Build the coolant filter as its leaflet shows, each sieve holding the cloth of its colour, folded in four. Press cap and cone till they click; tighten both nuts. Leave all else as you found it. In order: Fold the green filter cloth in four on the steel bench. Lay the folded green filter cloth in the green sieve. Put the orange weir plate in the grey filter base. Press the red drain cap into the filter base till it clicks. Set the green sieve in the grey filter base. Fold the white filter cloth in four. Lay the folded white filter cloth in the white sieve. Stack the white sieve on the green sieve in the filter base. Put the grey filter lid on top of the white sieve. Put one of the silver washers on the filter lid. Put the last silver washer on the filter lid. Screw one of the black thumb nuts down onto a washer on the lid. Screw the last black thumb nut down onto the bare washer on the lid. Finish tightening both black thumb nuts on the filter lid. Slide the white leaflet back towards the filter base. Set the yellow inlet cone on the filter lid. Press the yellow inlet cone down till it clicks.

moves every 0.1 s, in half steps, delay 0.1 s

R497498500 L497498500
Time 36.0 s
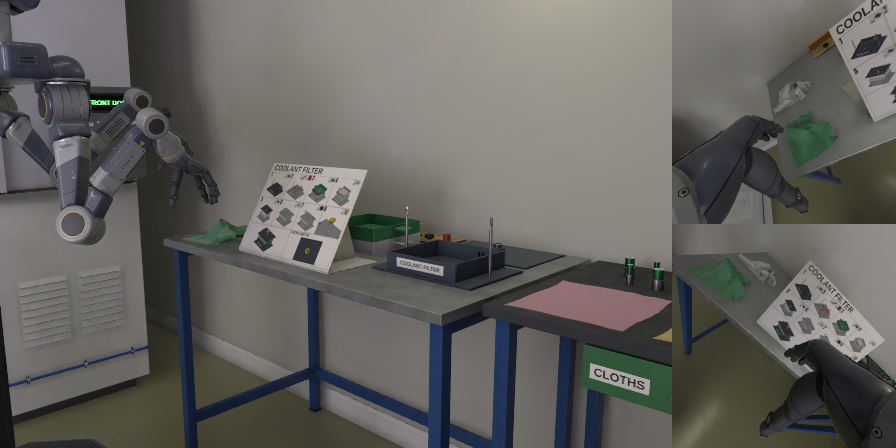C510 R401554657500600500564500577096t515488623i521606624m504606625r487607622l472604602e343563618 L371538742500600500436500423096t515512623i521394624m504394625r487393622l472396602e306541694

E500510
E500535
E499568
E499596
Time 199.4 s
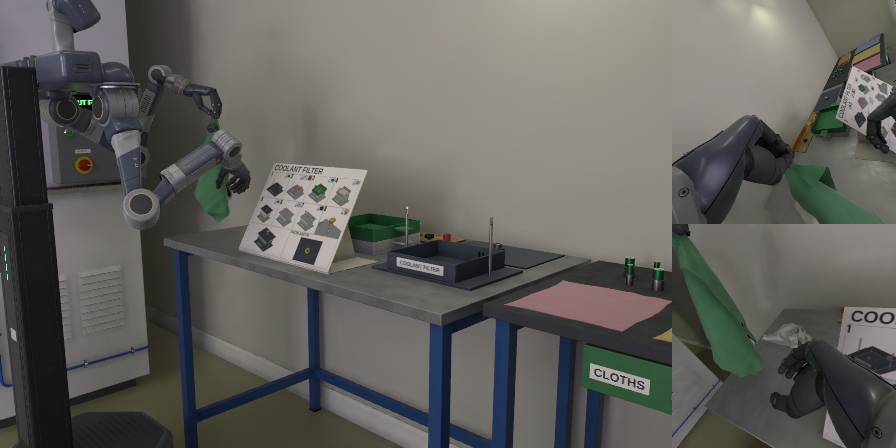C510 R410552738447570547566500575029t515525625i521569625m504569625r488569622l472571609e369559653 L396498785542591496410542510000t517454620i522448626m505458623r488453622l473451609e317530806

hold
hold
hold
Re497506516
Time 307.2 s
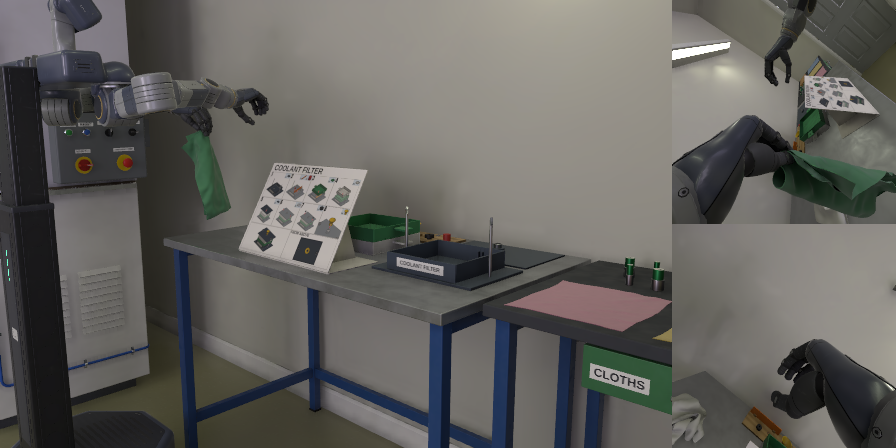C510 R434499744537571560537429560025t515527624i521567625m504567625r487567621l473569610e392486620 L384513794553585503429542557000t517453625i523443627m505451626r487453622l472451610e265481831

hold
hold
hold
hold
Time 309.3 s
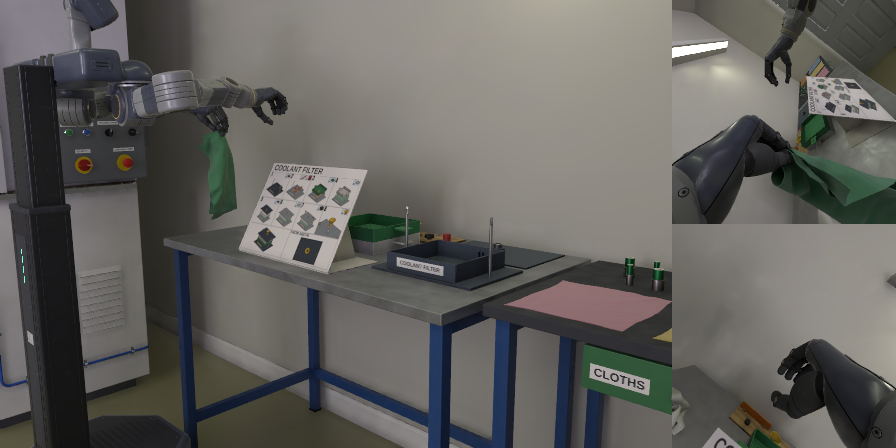C510 R453499733537571560537429560025t515527624i521567625m504567625r487567621l473569610e410485609 L403513784553585503430542558000t517453625i523443627m505451626r487453622l472451610e285487821

B518444499
B516448499
B514454500
B512463500
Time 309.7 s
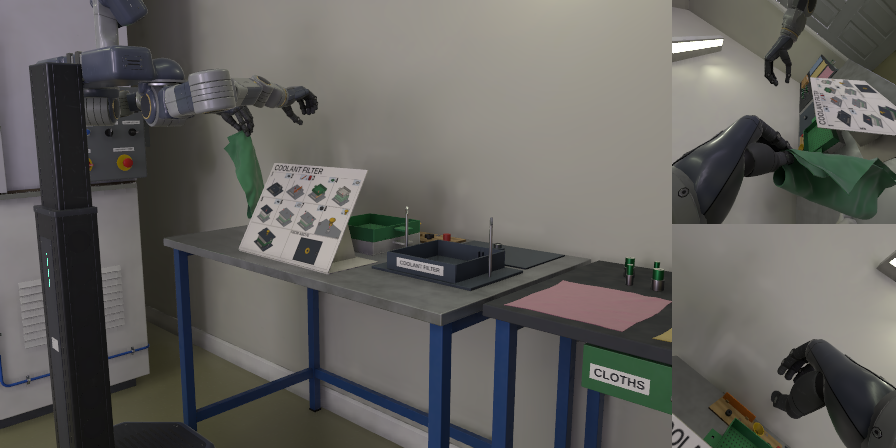C510 R478500719537571560537429560025t515527624i521567625m504567625r487567621l473569610e436485594 L428513770552585503430541558000t517453625i523443627m505451626r487453622l472451610e311487806

B509473499
B505485499
B503495500
B510497500
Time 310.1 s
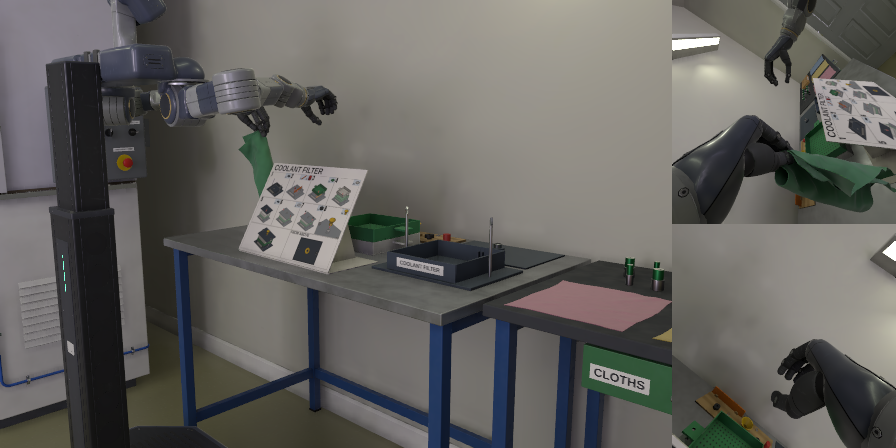C510 R488500713537571560537429560025t515527624i521567625m504567625r487567621l473569610e444486590 L438513764552585503430541558000t517453625i523443627m505451626r487453622l472451610e318487802

B521494500
B533489500
L518506500500500503500 B541486500
B547483500
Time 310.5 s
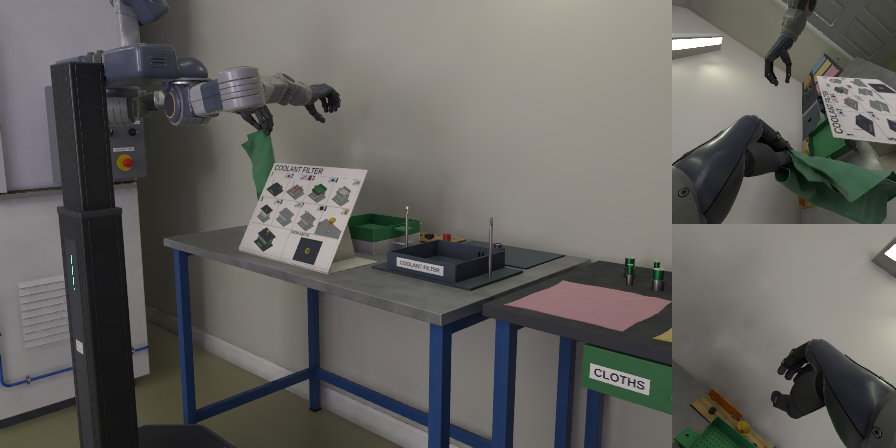C510 R492498717538570560537429560025t515527624i521567625m504567625r487567621l473569610e452486594 L442512768553584503430542558000t517453625i523443627m505451626r487453622l472451610e327487806

B550483500
B549483500
B544485500
B537488501
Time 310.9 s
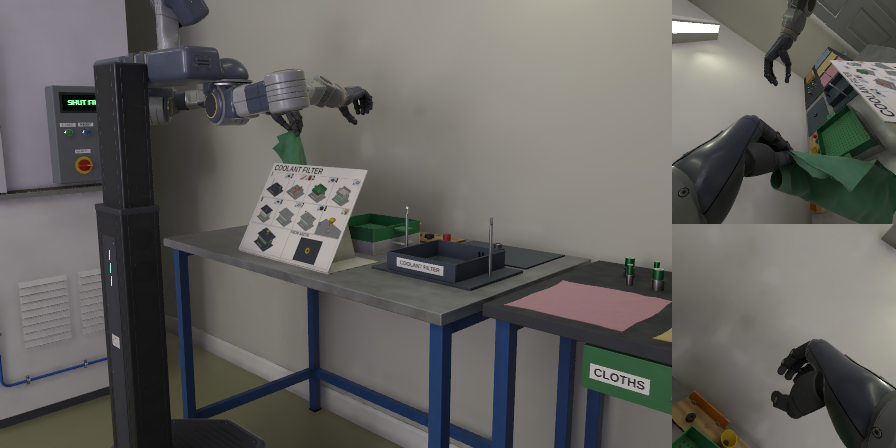C510 R517500727537571560538429560025t515527624i521567625m504567625r487567621l473569610e472486603 L466513778552585503429541558000t517453625i523443627m505451626r487453622l472451610e348487815

B528491500
B517494500
hold
hold
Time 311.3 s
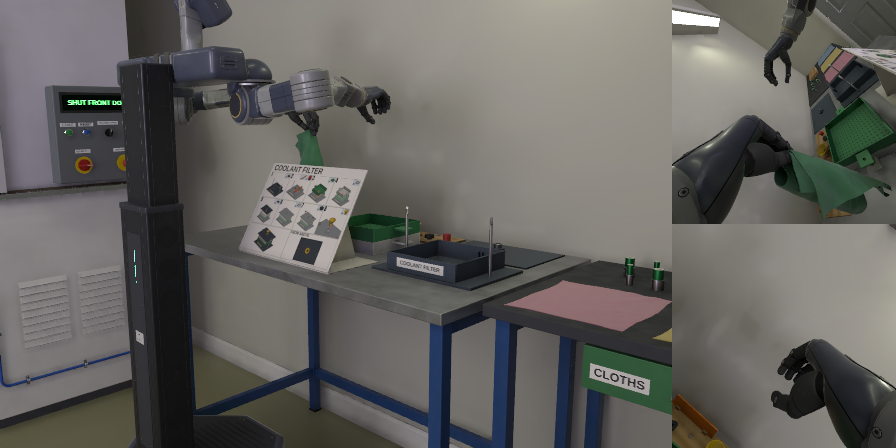C510 R529500733537571560537429560025t515527624i521567625m504567625r487567621l473569610e484485608 L478513784552585503429541558000t517453625i523443627m505451626r487453622l472451610e359486821

hold
hold
hold
hold
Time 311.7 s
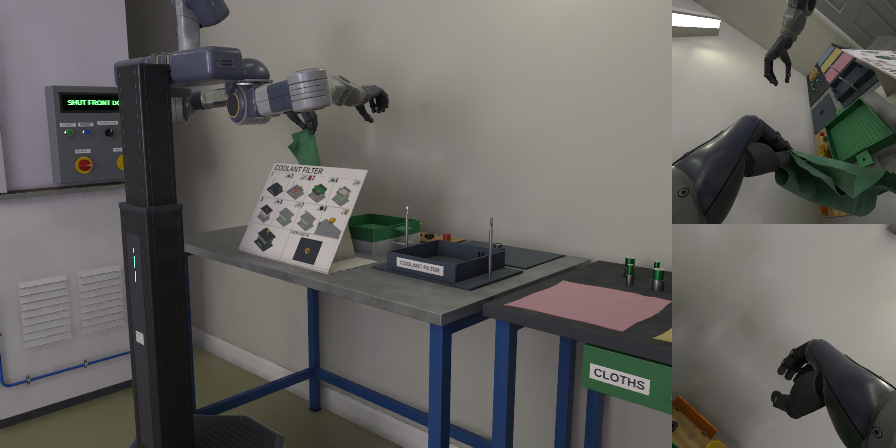C510 R527499732538570560537429560025t515527624i521567625m504567625r487567621l473569610e484485609 L476512783553585503430541558000t517453625i523443627m505451626r487453622l472451610e359486821

hold
hold
hold
hold
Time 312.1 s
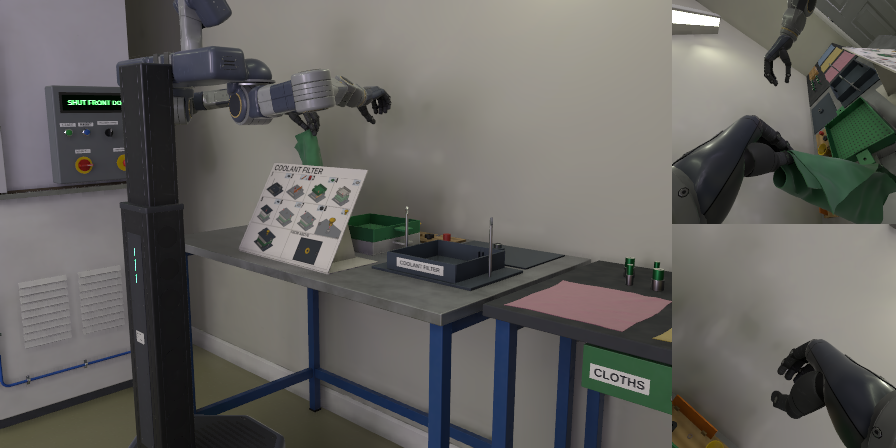C510 R528500733537571560537429560025t515527624i521567625m504567625r487567621l473569610e484486609 L478513783552585503429541558000t517453625i523443627m505451626r487453622l472451610e360487821

hold
hold
hold
hold
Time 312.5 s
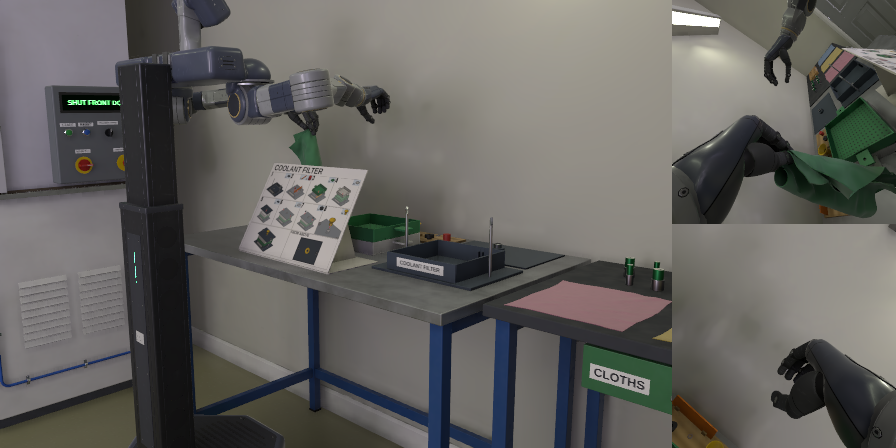C510 R528499732537571560537429560025t515527624i521567625m504567625r487567621l473569610e484486609 L478513783552585503430541558000t517453625i523443627m505451626r487453622l472451610e360487821

hold
hold
hold
hold
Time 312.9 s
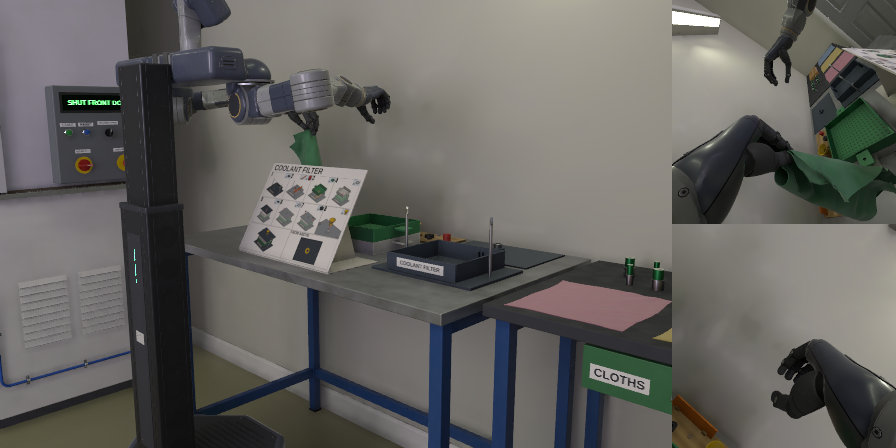C510 R528499732537571560537429560025t515527624i521567625m504567625r487567621l473569610e484486609 L478513783552585503430541558000t517453625i523443627m505451626r487453622l472451610e360487821

hold
hold
hold
hold
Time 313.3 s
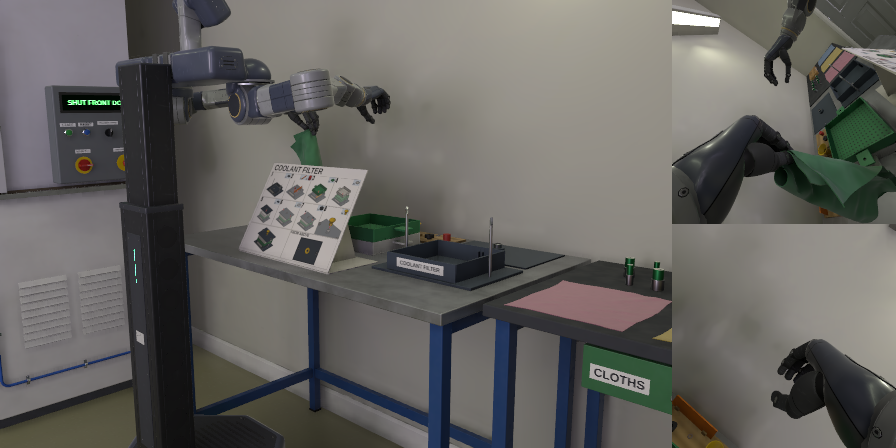C510 R528499732537571560537429560025t515527624i521567625m504567625r487567621l473569610e484486609 L478513783552585503430541558000t517453625i523443627m505451626r487453622l472451610e360487821

hold
hold
hold
hold
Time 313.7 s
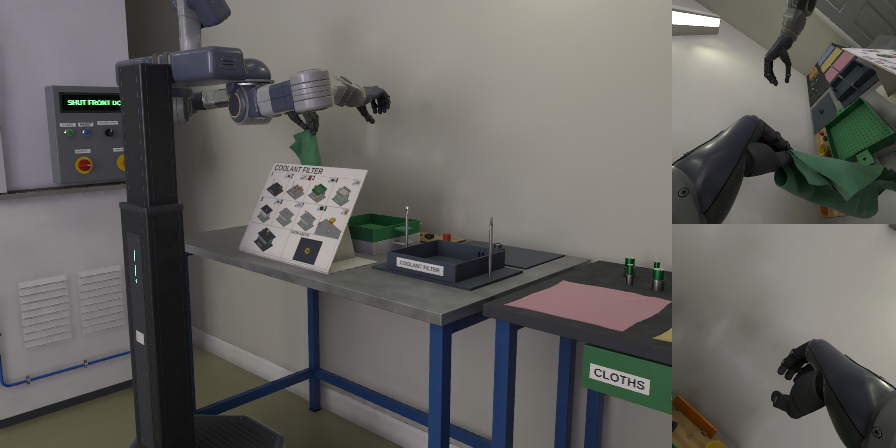C510 R528499732537571560537429560025t515527624i521567625m504567625r487567621l473569610e484486609 L478513783552585503430541558000t517453625i523443627m505451626r487453622l472451610e360487821

hold
hold
hold
hold
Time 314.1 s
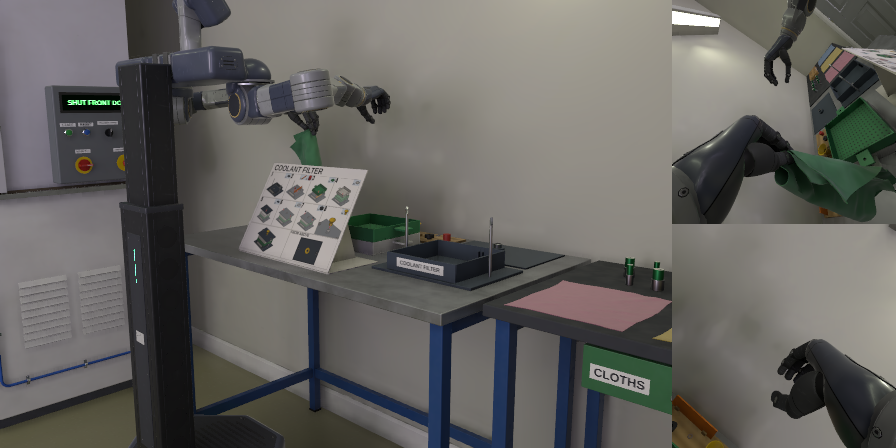C510 R528499732537571560537429560025t515527624i521567625m504567625r487567621l473569610e484486609 L478513783552585503430541558000t517453625i523443627m505451626r487453622l472451610e360487821

hold
hold
hold
hold
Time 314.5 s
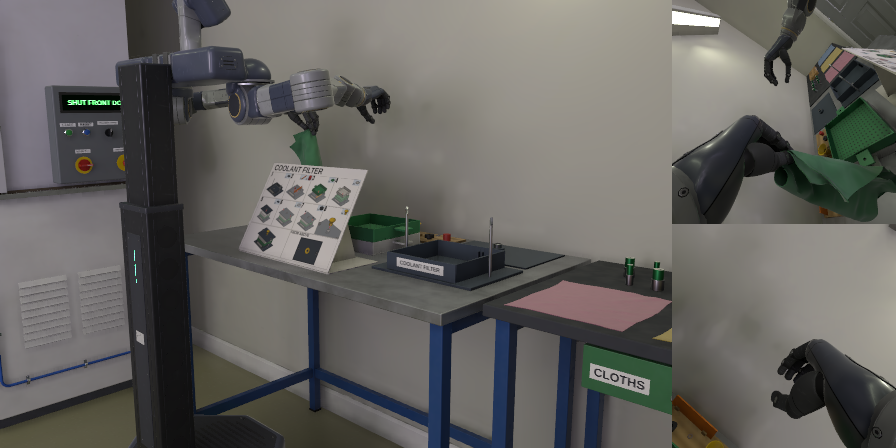C510 R528499732537571560537429560025t515527624i521567625m504567625r487567621l473569610e484486609 L478513783552585503430541558000t517453625i523443627m505451626r487453622l472451610e360487821

hold
hold
hold
hold
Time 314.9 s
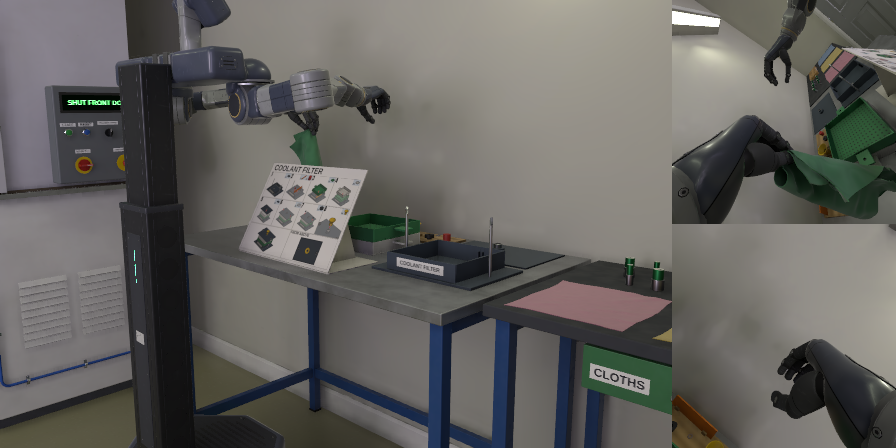C510 R528499732537571560537429560025t515527624i521567625m504567625r487567621l473569610e484486609 L478513783552585503430541558000t517453625i523443627m505451626r487453622l472451610e360487821

hold
hold
hold
hold
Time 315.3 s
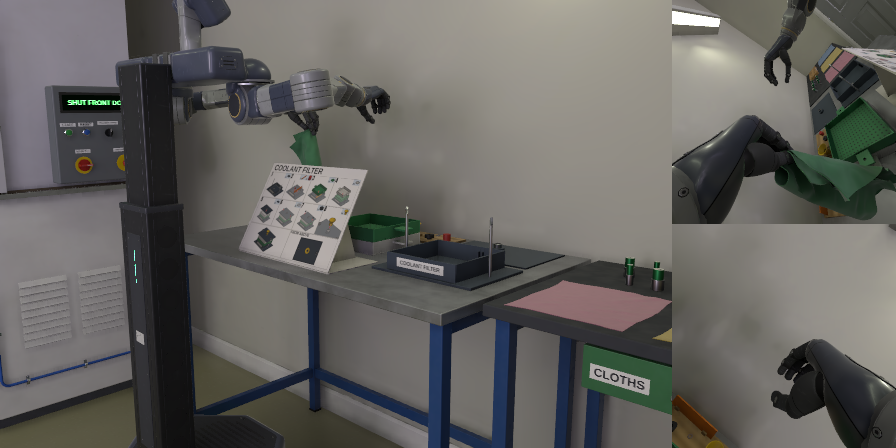C510 R528499732537571560537429560025t515527624i521567625m504567625r487567621l473569610e484486609 L478513783552585503430541558000t517453625i523443627m505451626r487453622l472451610e360487821

hold
hold
hold
hold
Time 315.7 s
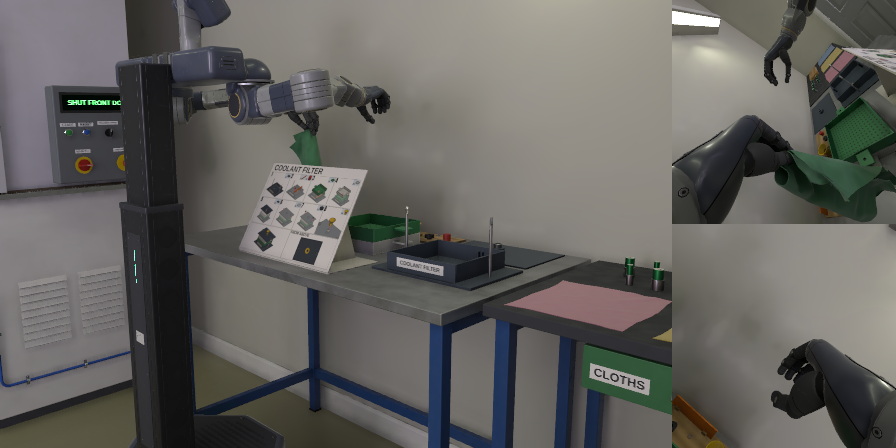C510 R528499732537571560537429560025t515527624i521567625m504567625r487567621l473569610e484486609 L478513783552585503430541558000t517453625i523443627m505451626r487453622l472451610e360487821

hold
hold
hold
hold
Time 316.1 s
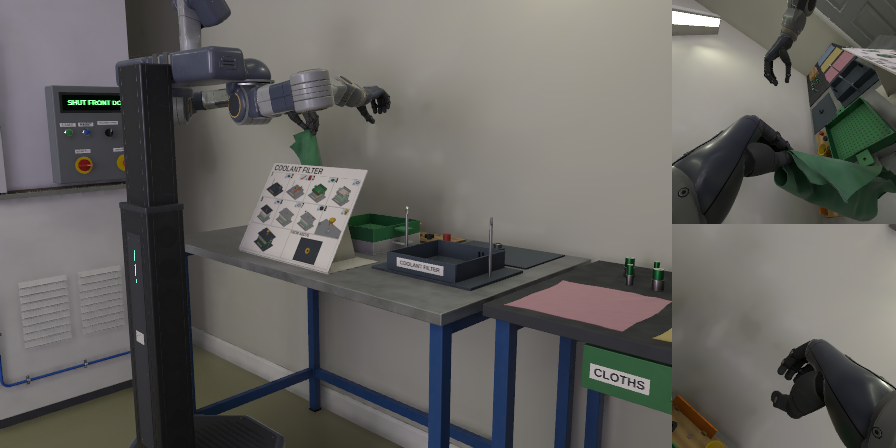C510 R528499732537571560537429560025t515527624i521567625m504567625r487567621l473569610e484486609 L478513783552585503430541558000t517453625i523443627m505451626r487453622l472451610e360487821

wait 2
Re506524502
Re509546505
Re511556509
Re511564512
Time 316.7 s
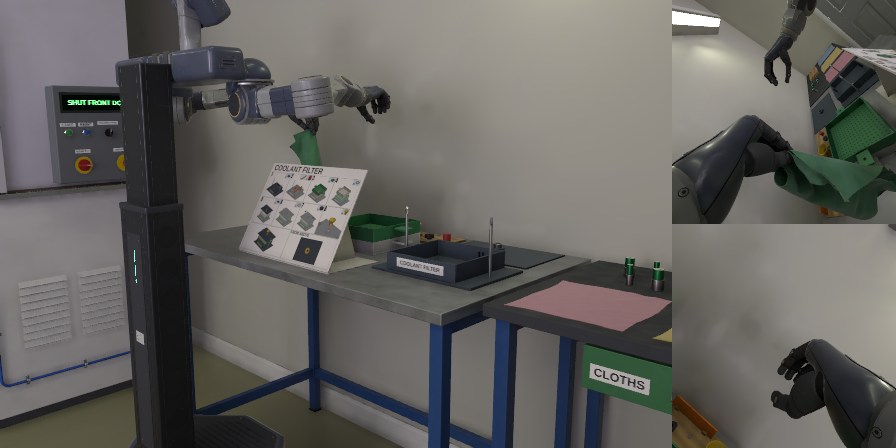C510 R528499732537571560537429560025t515527624i521567625m504567625r487567621l473569610e485490609 L478513783552585503430541558000t517453625i523443627m505451626r487453622l472451610e360486821

Re510566513
Re509568518
Re508572522
Re509574530
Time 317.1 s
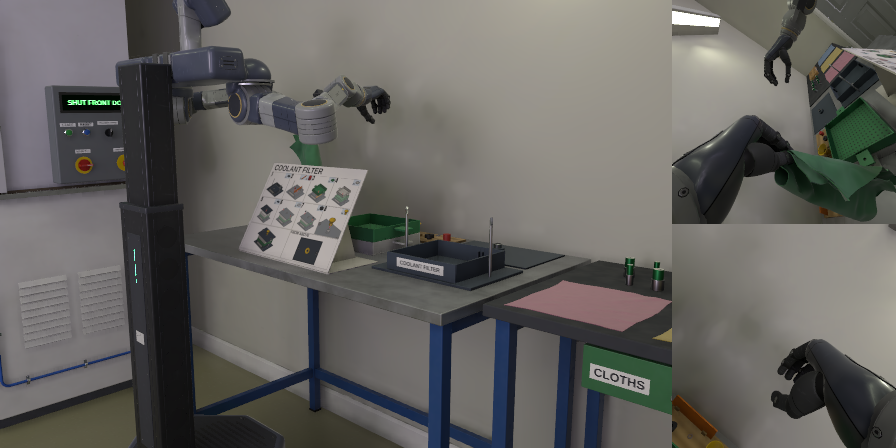C510 R528499732537571560537429560025t515527624i521567625m504567625r487567621l473569610e487505612 L478513783552585503430541558000t517453625i523443627m505451626r487453622l472451610e360486821

R504500493497498500500e504554521 L500506497499500502500
R523502469492492504500e488508493 L507522495495500506500
R540502445486486507500e481488482 L514538493490500510500
R547498433484484507500e486490486 L518544491487500513500
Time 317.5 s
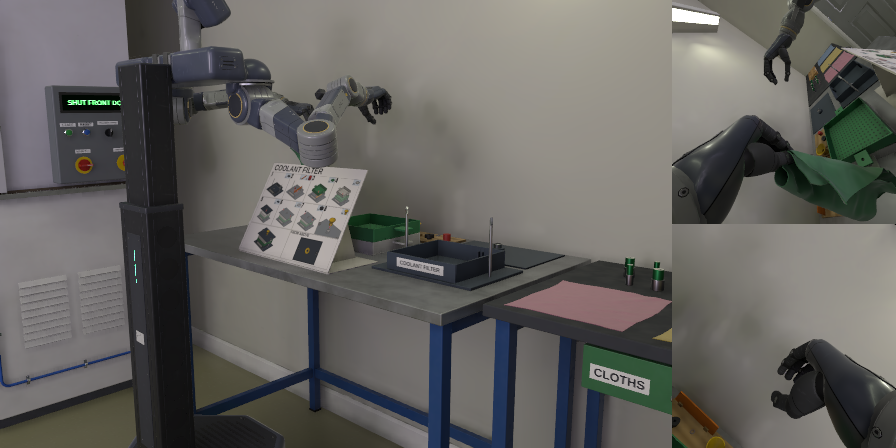C510 R530500730535573559536432563025t515527624i521567625m504567625r487567621l473569610e486515614 L478515783550586502429541557000t517453625i523443627m505451626r487453622l472451610e361487821

R546498434484482507500e498492496 L518544491489500514500
R548500436484480507500e507490501 L519544492489498514500
R544500440484480507500 L519544490488498511500
R533502450486484504500 L524530481
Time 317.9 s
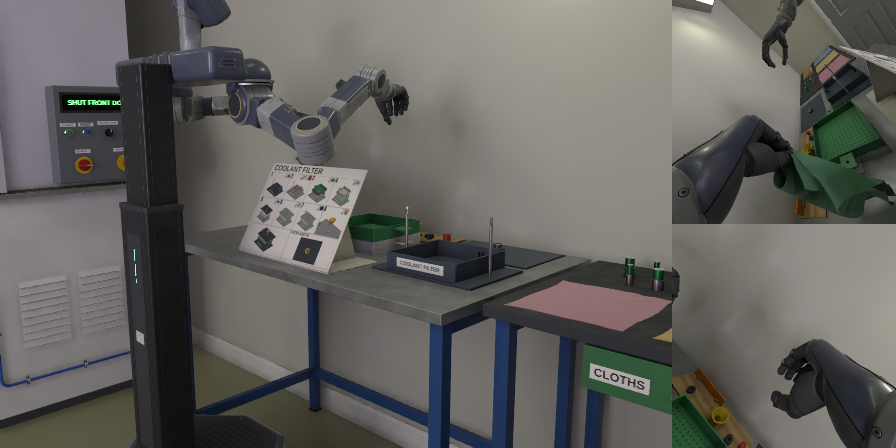C510 R541501715522582553531442575025t515527624i521567625m504567625r487567621l473569610e485513612 L483526781541591493424538553000t517453625i523443627m505451626r487453622l472451610e368491822

R524506458487486503500 L527518470499500502500
R522510461487486503500 L528512466
R522510461487486503500e515482507 L529512464
R522508461487488503500e516480508 L529512464
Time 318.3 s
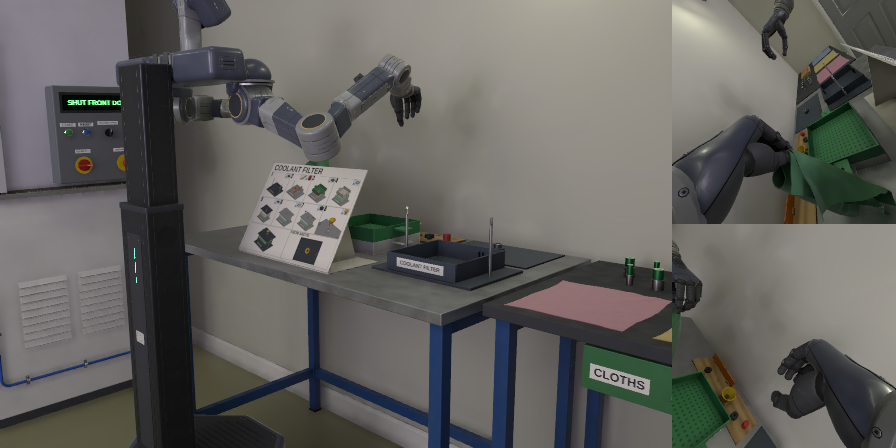C510 R547502705514587547523451584025t515527624i521567625m504567625r487567621l473569610e488511614 L489531775539592491423538552000t517453625i523443627m504451626r487453622l472451610e377491822

R523508462487488503500e516480508 L531512466
R522510464489486501500e518478510 L529512467
R522508464489486501500 L528512466
R520508462487486503500 L528512466
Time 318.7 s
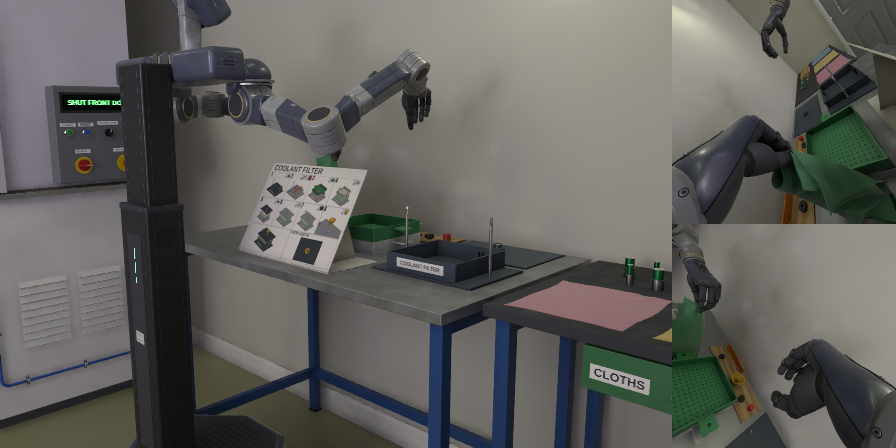C510 R553505696508591541515459590025t515527624i521567625m504567625r487567621l473569610e491507616 L496534767539592491423537552000t517453625i523443627m504451626r487453622l472451610e387488820

R520508462487488503500 L528514466
R519510464489488501500 L531516466
R517512467490488500500 L532518464
R517512467490488500500e517472514 L530520463e550506476
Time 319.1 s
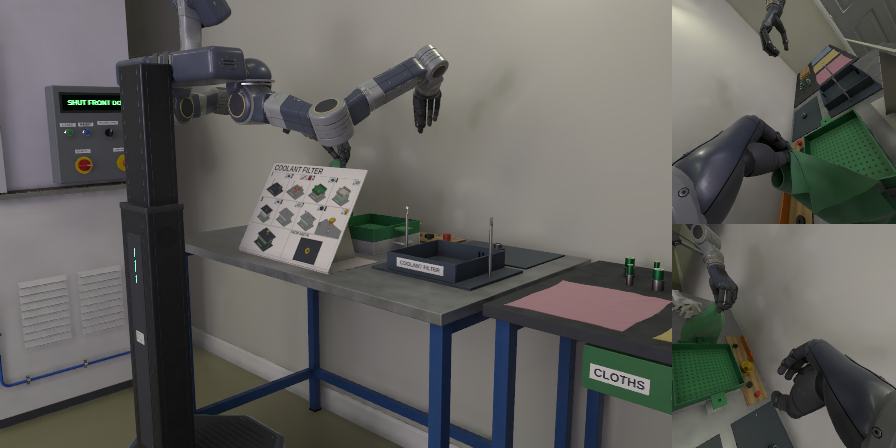C510 R558507687502594533506467594025t515527624i521567625m504567625r487567621l473569610e496502619 L504538760539592491423538552000t517453625i523443627m504451626r487453622l472451610e398485816

R517512467487488500500e517464514 L530520463e547508477
R517512467488488498500e519468518 L530520463e548500472
R518512468490488500500e521474522 L530520463500500500500e551480467
R518512468490488500500 L532518464e555468458
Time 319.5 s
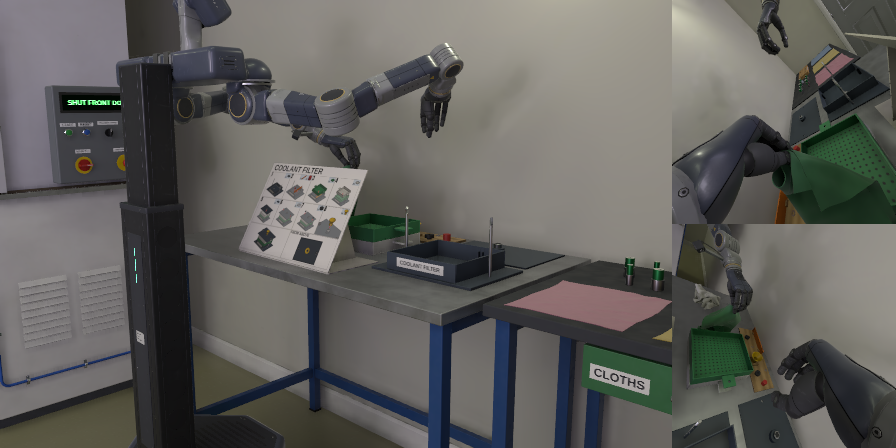C510 R562511680500597525497475597025t515527624i521567625m504567625r487567621l473569610e499496622 L511543752539592491423537552000t517453625i523443627m504451626r487453622l472451610e408485811

R515510469490488500500 L532518464e554468453
R508506481493492499500 L528516469e547484458
R501502493 L523512472e536492465
R497500497498498499500 L520512472e534502468
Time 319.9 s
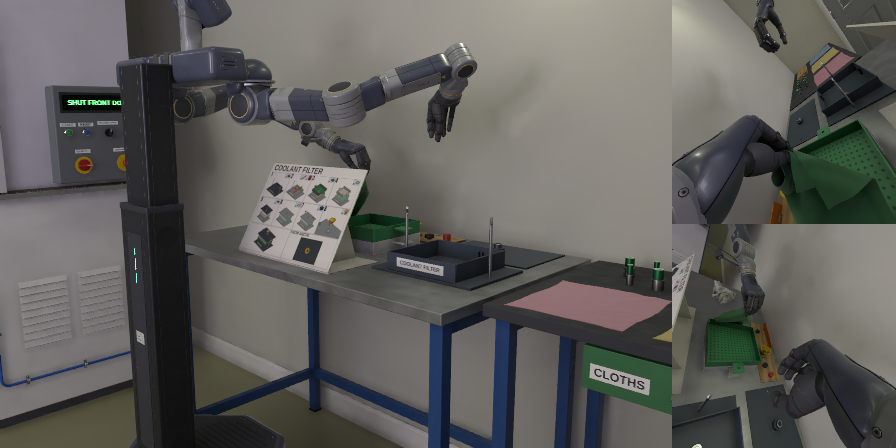C510 R566513673498598519489480597025t515527624i521567625m504567625r487567621l473569610e502492626 L519547744538592491423537552000t517453625i523443627m504451626r487453622l472451610e419478802

R497500497498498499500 L521512471e532504467
R498500496 L523514472e532510467
R498500496499498502500 L523512472e528510469
R498498496 L523512472e528514469
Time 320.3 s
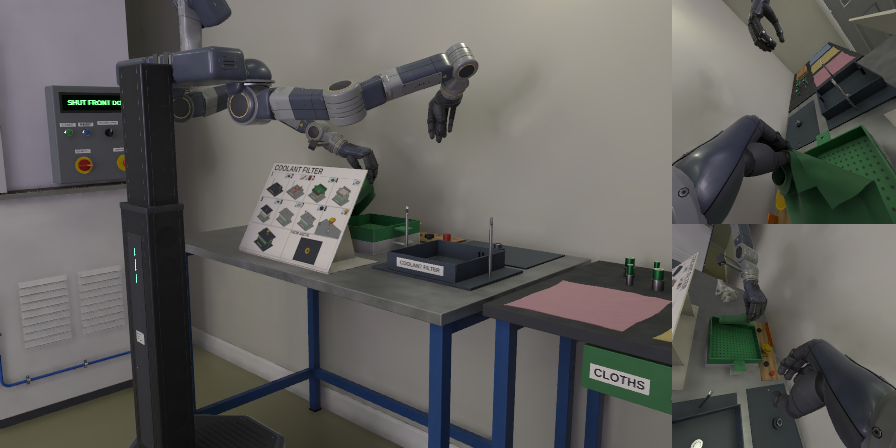C510 R567514672498598518488481598025t515527624i521567625m504567625r487567621l473569610e503492627 L525550738538592491423537552000t517453625i523443627m504451626r487453622l472451610e426478794

R500500497498498499500 L523512472e527514467
L522514474
R497498497 L519510474
L510504485
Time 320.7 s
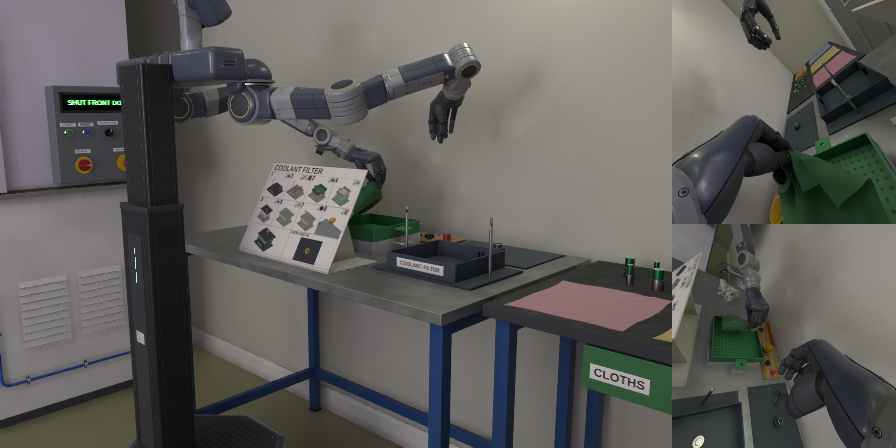C510 R567514672498598518486482597025t515527624i521567625m504567625r487567621l473569610e504491628 L531554732538592491423537552000t517453625i523443627m504451626r487453622l472451610e432481788

hold
hold
hold
hold
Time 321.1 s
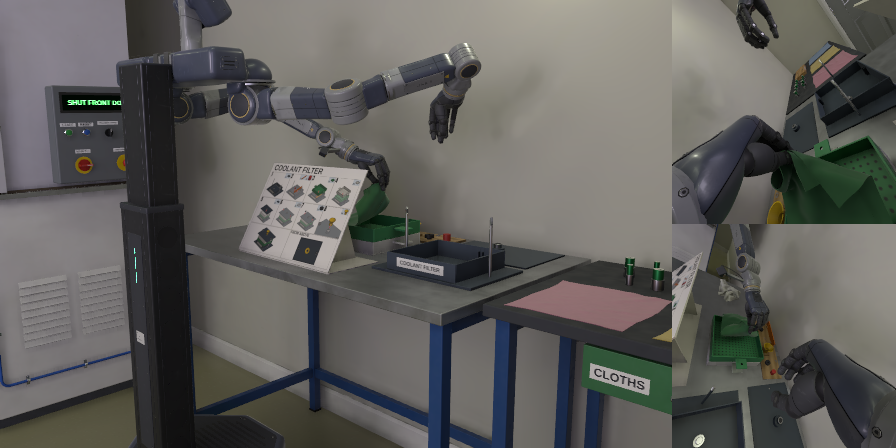C510 R567514671498598518486482597025t515527624i521567625m504567625r487567621l473569610e504491628 L532554730538592491423537552000t517453625i523443627m504451626r487453622l472451610e433482786

hold
R494498501
hold
L494496501
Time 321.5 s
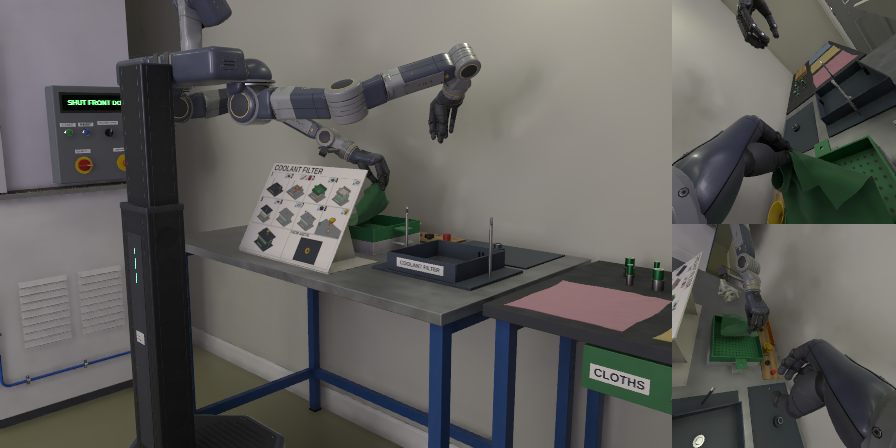C510 R567514671498598517486482597025t515527624i521567625m504567625r487567621l473569610e504491628 L532554730539592491423538552000t517453625i523443627m504451626r487453622l472451610e433482786

hold
hold
hold
hold
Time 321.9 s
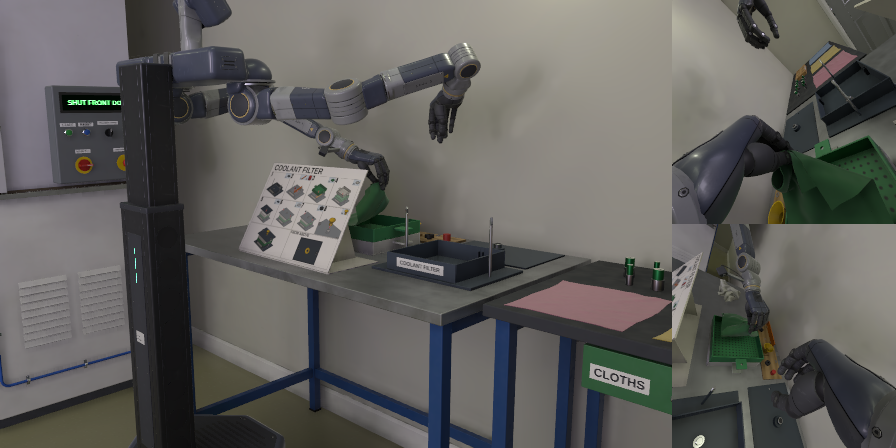C510 R567514671498598518486482597025t515527624i521567625m504567625r487567621l473569610e504491628 L532554730539592491423538552000t517453625i523443627m504451626r487453622l472451610e433482786

hold
hold
hold
hold
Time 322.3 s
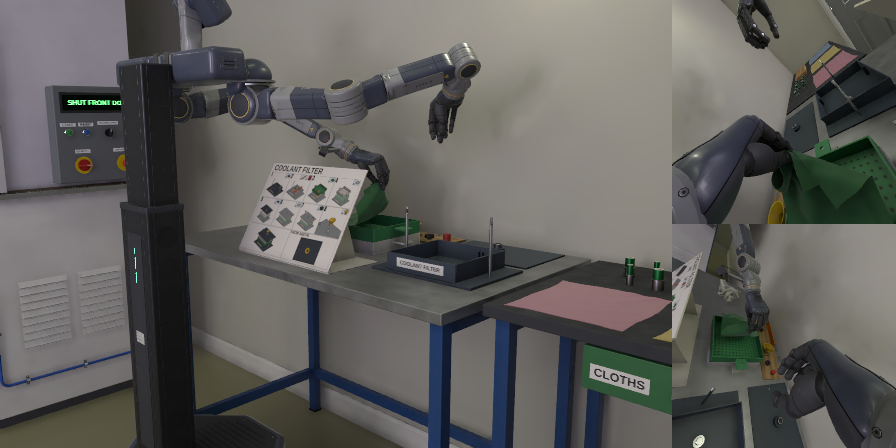C510 R567514671498598518486482597025t515527624i521567625m504567625r487567621l473569610e504491628 L532554730539592491423538552000t517453625i523443627m504451626r487453622l472451610e433482786

L506502489
L514506480e517516476
L516506474
L515504476
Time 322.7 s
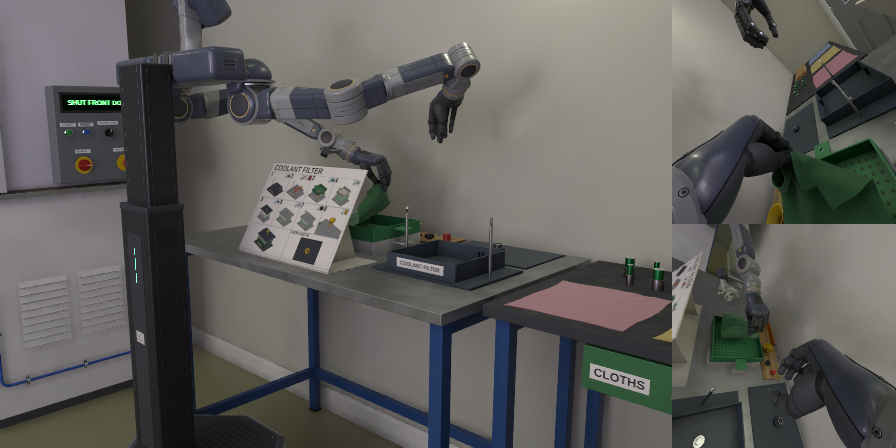C510 R567514672498598517486482597025t515527624i521567625m504567625r487567621l473569610e504491628 L534555728538592491423537552000t517453625i523443627m504451626r487453622l472451610e435483783

L515506476
L515506479
L515504479
L513502477
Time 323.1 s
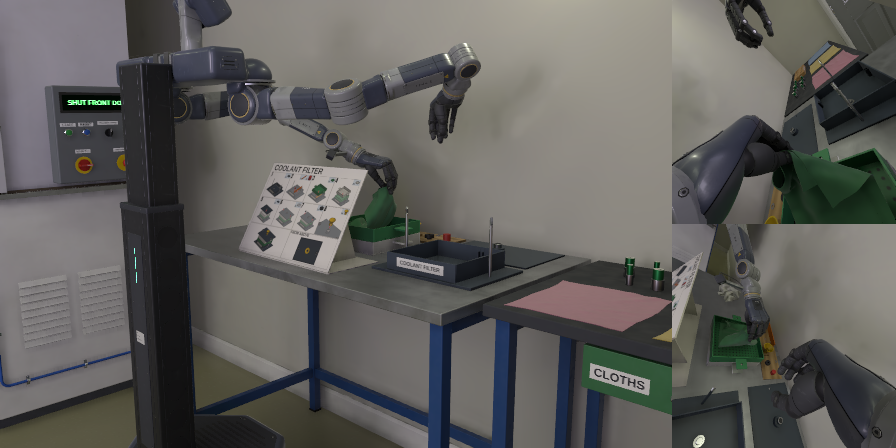C510 R567514671498598518486482597025t515527624i521567625m504567625r487567621l473569610e504491628 L538557723538592491423537552000t517453625i523443627m504451626r487453622l472451610e438487778

L515502479
L515502479
L513504477
L512502482
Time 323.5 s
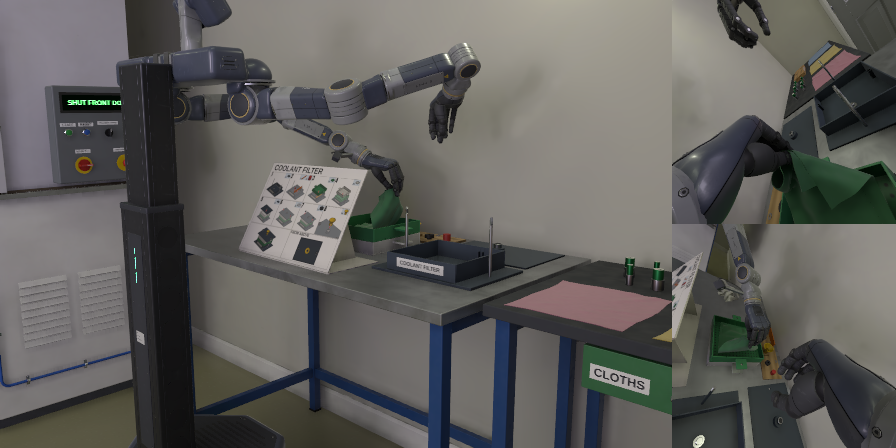C510 R567514671498598518486482597025t515527624i521567625m504567625r487567621l473569610e504491628 L543558718538592491423537552000t517453625i523443627m504451626r487453622l472451610e440491773

L506500489
hold
hold
L494498501
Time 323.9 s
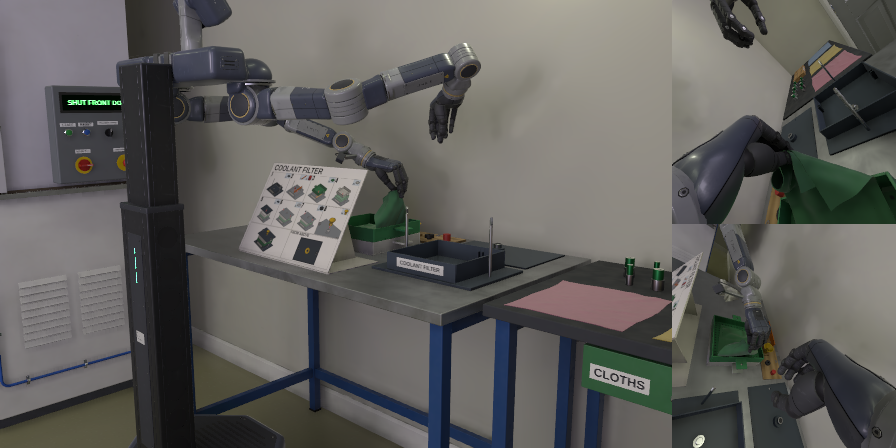C510 R567514671498598518486482597025t515527624i521567625m504567625r487567621l473569610e504491628 L545558716538592491423537552000t517453625i523443627m504451626r487453622l472451610e441493769

hold
L491498505502500501500
L481500513506500505500
L475500521509500508500
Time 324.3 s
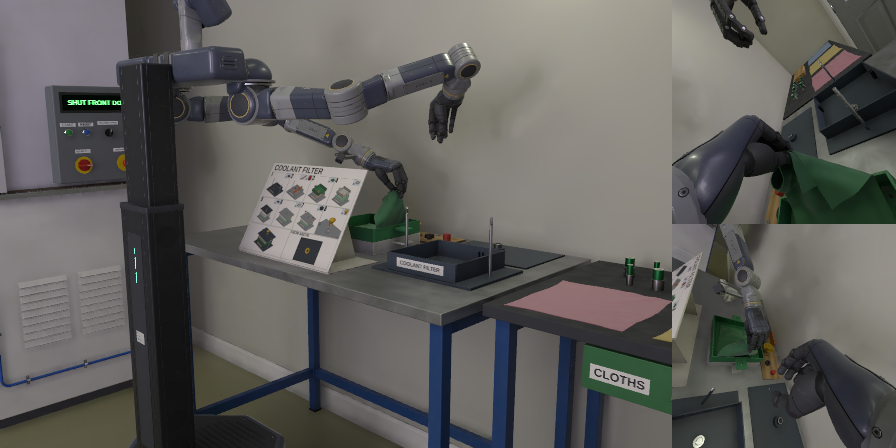C510 R567514671498598518486482597025t515527624i521567625m504567625r487567621l473569610e504491628 L544559716538592491423537552000t517453625i523443627m504451626r487453622l472451610e441493770

L473500524509500508500
L471500526509500508500
L471500526508500509500
L474504523510500510500
